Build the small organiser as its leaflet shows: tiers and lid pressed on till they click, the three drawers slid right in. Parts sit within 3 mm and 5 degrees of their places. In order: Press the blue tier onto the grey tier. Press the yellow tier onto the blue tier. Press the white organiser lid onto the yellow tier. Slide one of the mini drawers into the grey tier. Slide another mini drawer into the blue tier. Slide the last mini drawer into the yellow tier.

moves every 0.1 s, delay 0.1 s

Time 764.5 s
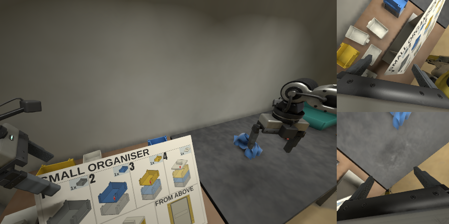C527 R588581337501600505599500486110e620528270 L427569301527593524567500426110e371523226 E495527

L470520486496507506500
L472519489496507506500
L468523494495508507500
L462530501494510508500
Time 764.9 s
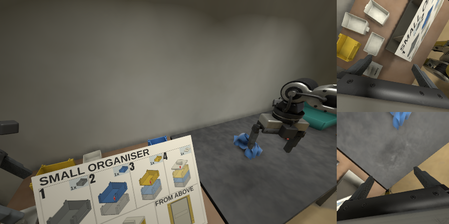C527 R588581337501600505599500486110e620528270 L414578295522596516558500419110e371551225 E495527

L465530510495510508500e499491505
L474524515496508507500e499492513
L480518518497506506500e502507519
L481518521498506506500
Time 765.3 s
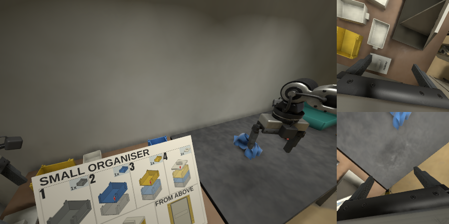C527 R588582337501600505599500486110e620528270 L401589299514599507547500412110e371551230 E495527

L479522529497507508500
L477525536496507510500e514526542
L477523542495506512500e516517546
L476520545495504514500e519510549
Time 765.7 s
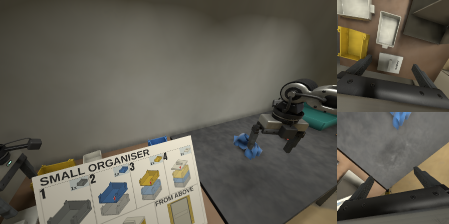C527 R588582337501600505599500486110e620528270 L392599312502600500537499407110e377561246 E495527

L478517547495502516500
L480515548495501516500
L481513549495501516500
L482511546496500516500
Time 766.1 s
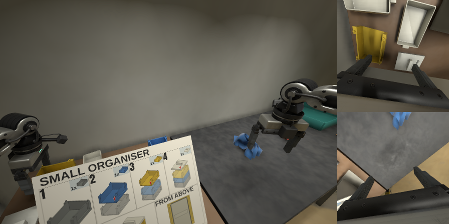C527 R588582337501600505599500486110e620528270 L383606332481598491534499406110e389563269 E495527

L486508537497500514500
L490506527498500510500
L493504516499500506500
L496502508
